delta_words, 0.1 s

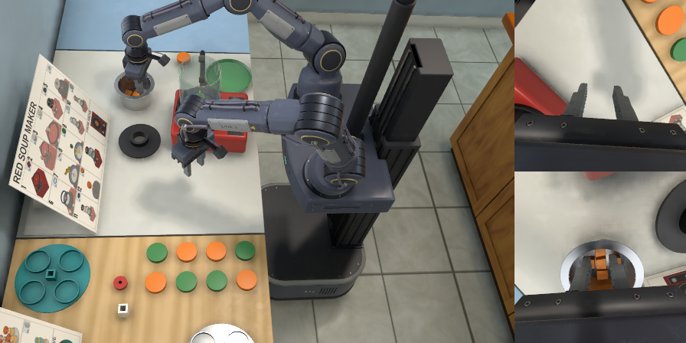R -257 1235 1111, 0 100 0, -21 0 -98, 27. L -68 1155 763, 0 100 0, -66 0 -75, 38. Base. Camera 2168, 7 83 55, 100 -9 0

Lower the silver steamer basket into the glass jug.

R left 6 up 29 away 1 tipaway 0 open 37 L right 0 tipaway 0 B500500500
